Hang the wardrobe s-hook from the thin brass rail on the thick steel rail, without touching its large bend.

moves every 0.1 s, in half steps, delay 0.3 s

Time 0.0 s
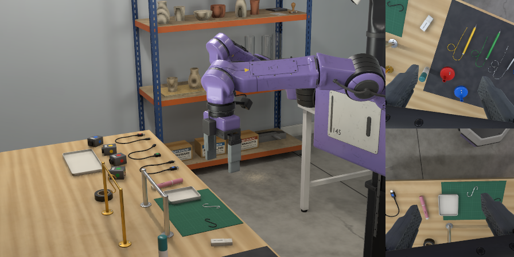C518 R518637701500600500552500414094e557615767 L513634581500600500552500414094e597580580

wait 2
R498500498500496500500
R493500495498492500500
R488502492498486500500
R483504487497478503500
R478504484497470503500
R473504479495464505500
R468506476493458506500
R464506473493454508500
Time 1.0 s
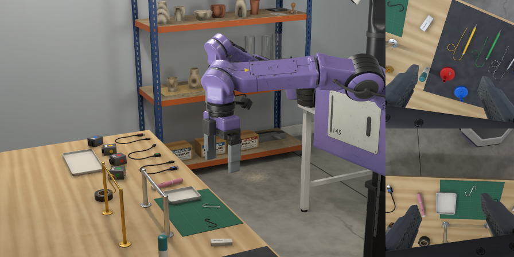C518 R515637699499600498560499420094e554615766 L513634581500600500552500414094e597580580

R459508470494448509500
R454508465494442511500
R449510462495436515500
R445510461496432517500
R442512457498430519500
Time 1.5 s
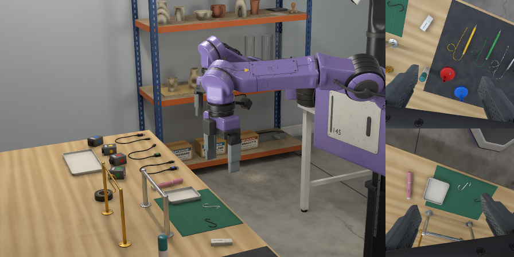C518 R508639694496600494582499442094e550616764 L513634581500600500552500414094e597580580

R437512456499426523500
R435512455502422526500
R433512453504420528500
R432514451506420529500
R432514451509420531500e470504465
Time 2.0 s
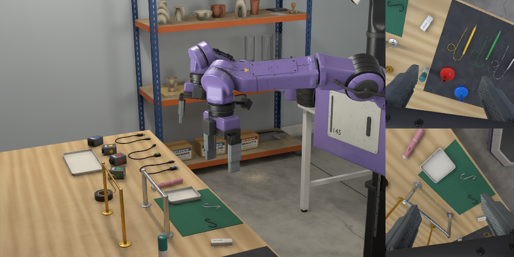C518 R494642684488598487599512497094e542618757 L513634581500600500552500414094e597580580

R432512451513420534500e473500469 Le500496498
R433510453516420535500e475500469
R435508453518420537500e473504469
R437508454520422537500e475504469
R439506456522426536500e477502468
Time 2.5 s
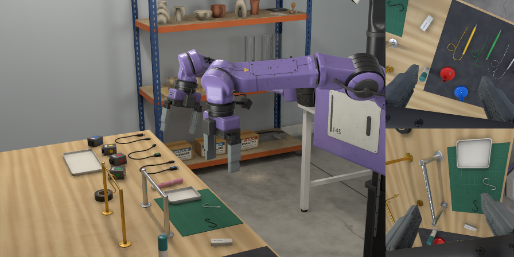C518 R480644675477596483581528551094e536619751 L513634581500600500552500414094e597580580

R442506457524430536500e479500470
R447504460526434535500e480500472
R451502463526438533500e482502473
R458500466525444531500e485502477
R461500470525450529500e487500478
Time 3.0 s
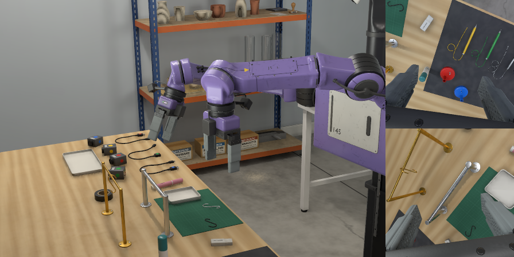C518 R465646664462590481524530593094e530619742 L513634581500600500552500414094e597580580

R467500472522456526500e488500480
R470500476519462523500e490500484
R477498480516470519500e493500487
R483498485514476516500e496500489
R490498490510484510500e496500493
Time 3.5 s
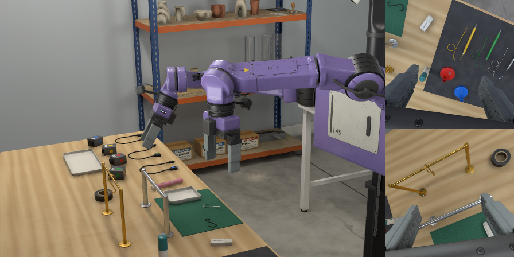C518 R456647658452585480483513598094e527619737 L513634581500600500552500414094e597580580

R492498493e497500497
R497498497503496503500e502500498
Re500500498
hold
hold
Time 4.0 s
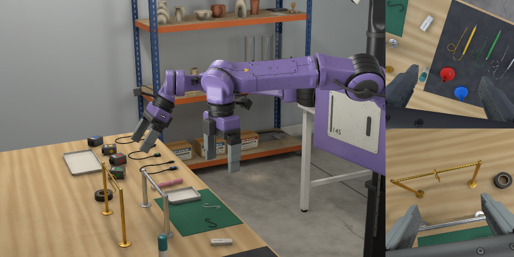C518 R452647654447582480465500594094e526619735 L513634581500600500552500414094e597580580

R490524490495500507486
R479548478493500516466
R466574466489498523500
R461586459488498529480
R458594456486498532500
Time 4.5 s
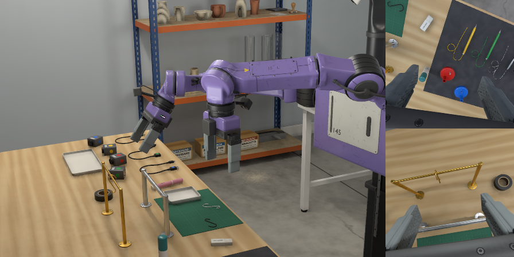C518 R451649653444580479465500594067e526621735 L513634581500600500552500414094e597580580

R462592455487498534490
R467580462488498529500e498544480
R478562472490498522500e498540482
R486536484
hold
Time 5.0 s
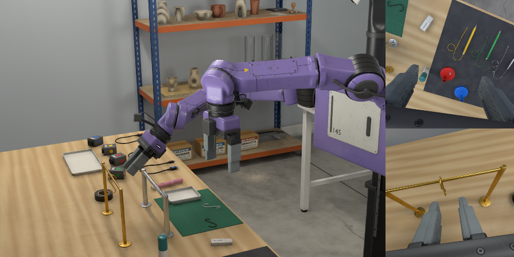C518 R442668645429564472464500593030e525629731 L513634581500600500552500414094e597580580

hold
hold
R489510494500500500496
R478522490500500500490
R470530486
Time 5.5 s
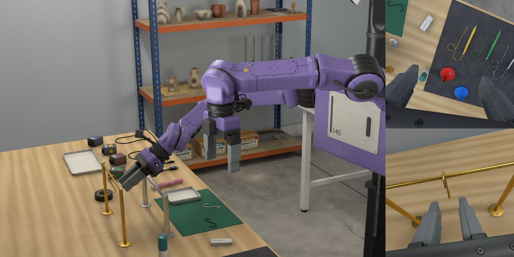C518 R440674642424558470463500593030e525632730 L513634581500600500552500414094e597580580

R470530486500500500494
R475522489
R482516494
R491508496
R496502499
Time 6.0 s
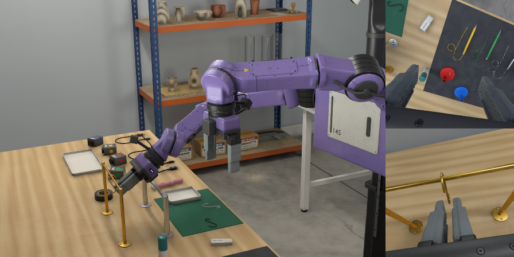C518 R435678640424558470463500593014e523633725 L513634581500600500552500414094e597580580

hold
R500498500500500502486
hold
hold
hold
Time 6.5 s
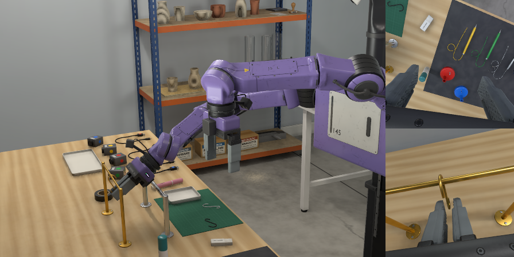C518 R433680639424558470463500593014e523634723 L513634581500600500552500414094e597580580

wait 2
R500492500
R498484500
R495478497
R491478496500500498500
R487484495501500496500
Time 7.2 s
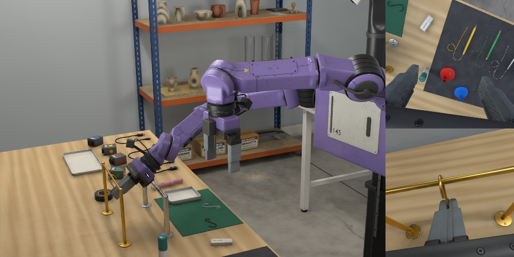C518 R433680639424557470463500593002e523634723 L513634581500600500552500414094e597580580

R485488495502500491500
R486496493504500489500
R486504493506500489500
R489512496505500487500e496506472
R495518497507500484500e496504472
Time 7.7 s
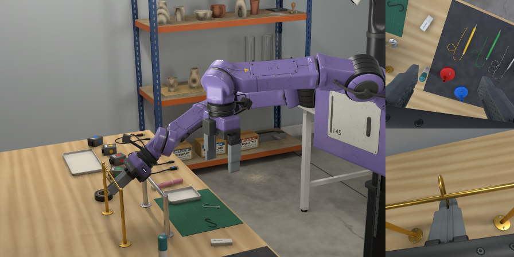C518 R430676638426560470463501593002e522632720 L513634581500600500552500414094e597580580

R504526501507500484500
R513530505507500484500
R524528509507500484500
R534526515506500482500
R545518519508500482500
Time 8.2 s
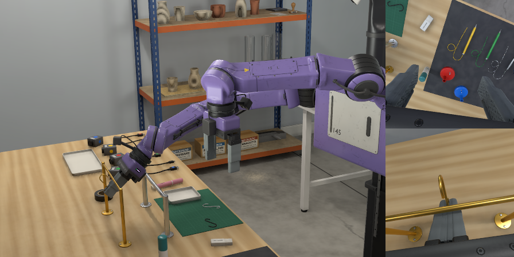C518 R429679637432569473463500593002e521632715 L513634581500600500552500414094e597580580

R552508522506500482500
R554492523505500487500e506492538
R554478521e510492545
R549464520500500500500e510490547
R543450517497500507500e513482552
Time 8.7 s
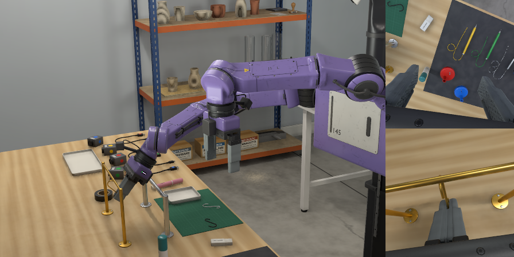C518 R438684641443579477463501593002e522631720 L513634581500600500552500414094e597580580

R538438516494500511500e516482554
R541434518493500516500e518486554
R552440522492500520500
R563452527491500524500
R574476531489500527500
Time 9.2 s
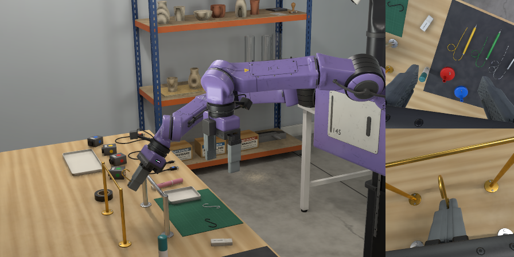C518 R447676645441577476463501593002e524628729 L513634581500600500552500414094e597580580

R578498532489500525500
R578522530490500521500
R571540528493500516500
R556558521
R538566514
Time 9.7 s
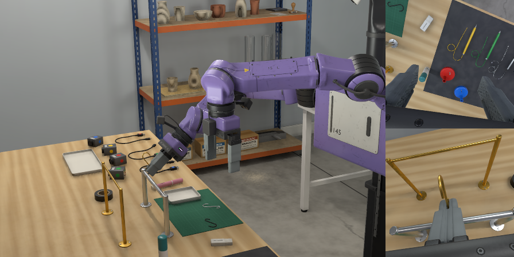C518 R461667651429564471463500593002e531626744 L513634581500600500552500414094e597580580

R522560508
R511546504
R506526501
hold
hold
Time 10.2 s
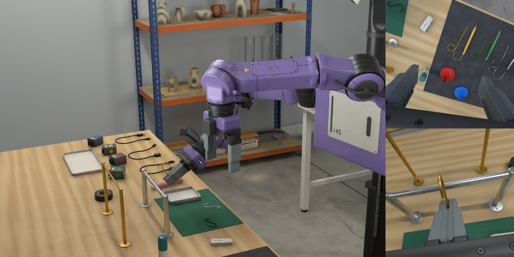C518 R473680655424558470463500593002e536628750 L513634581500600500552500414094e597580580

R500500500
hold
R500502500
R500512500
R498528498
R491552496e493522485
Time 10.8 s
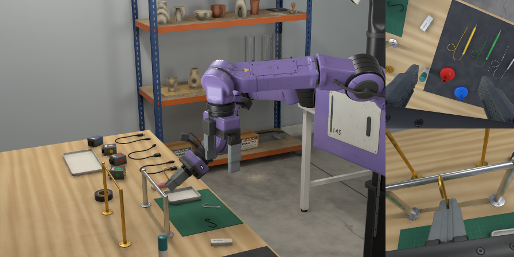C518 R473682655424558470463500593002e536629750 L513634581500600500552500414094e597580580

R479570490e489532478
R464572483
R448558478
R442530476
R442502476
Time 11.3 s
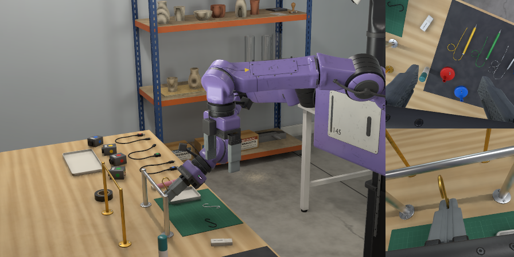C518 R471692654424558470463500593002e535632748 L513634581500600500552500414094e597580580

R453480481
R464468485
R480466492
R491466496
R500472500
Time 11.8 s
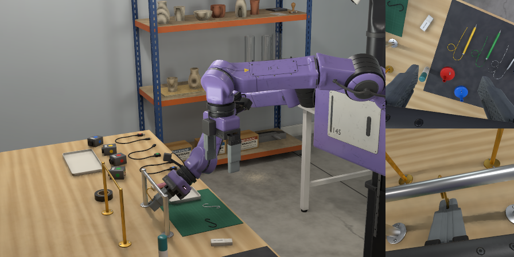C518 R459696649424558470463500593002e530635739 L513634581500600500552500414094e597580580

R507474503
R511482506
R515486505
R516492507
R516498507
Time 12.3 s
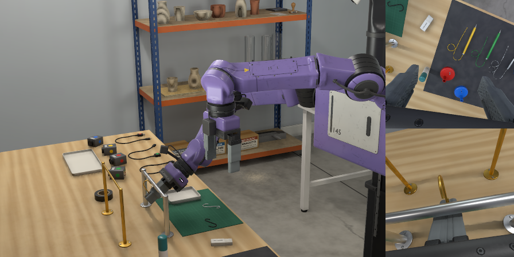C518 R458689649424558470463500593002e530633740 L513634581500600500552500414094e597580580

R516504507
R515510505
R513514505
R511516504
R507516503
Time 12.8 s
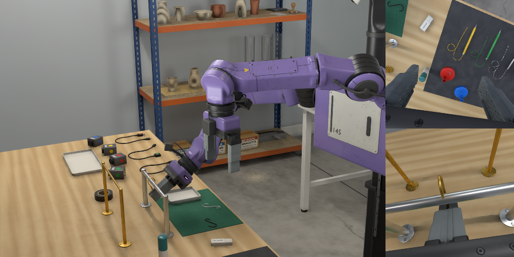C518 R461688650424558470463500593002e531632742 L513634581500600500552500414094e597580580

R504514501
R502510502
hold
hold
R500500500500500500528
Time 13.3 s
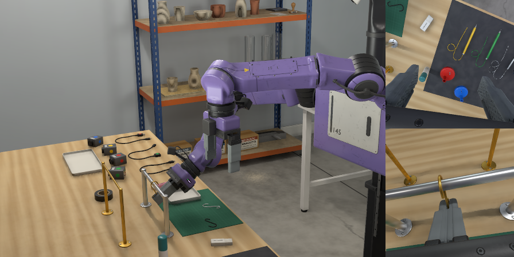C518 R463692651424558470463500593002e531633742 L513634581500600500552500414094e597580580

hold
hold
hold
R502498502
R513490505
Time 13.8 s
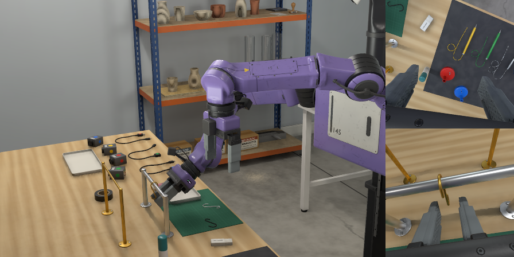C518 R463692651424558470463500593030e531633742 L513634581500600500552500414094e597580580

R529478512e516498525
R549456520e525488542
R565436527e531476551
R574420529
R572414530
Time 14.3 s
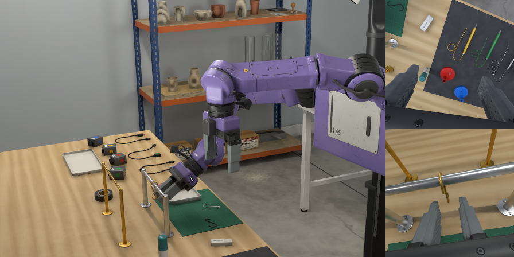C518 R467689653424558470463500593030e534632746 L513634581500600500552500414094e597580580

R556422523500500500500
R538438516
R520462508
hold
hold
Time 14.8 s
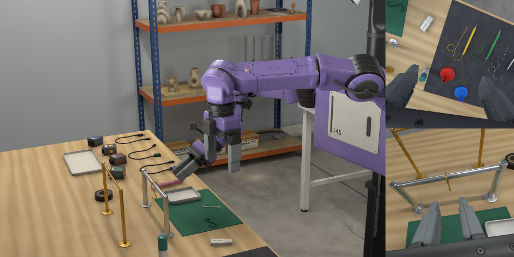C518 R481673658424557469463500593030e540626755 L513634581500600500552500414094e597580580

hold
hold
hold
hold
hold
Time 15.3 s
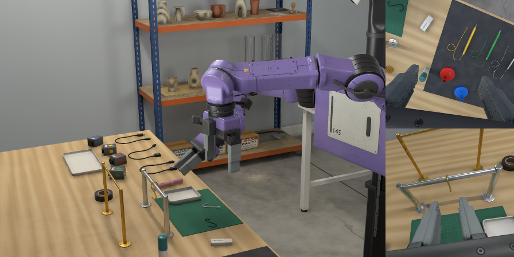C518 R482670659424558469463500593030e542624757 L513634581500600500552500414094e597580580

hold
hold
hold
hold
hold
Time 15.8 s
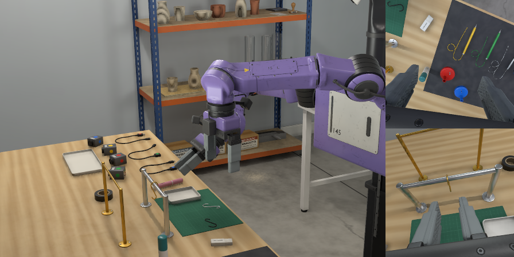C518 R482670659424558469463501593030e542624757 L513634581500600500552500414094e597580580

done
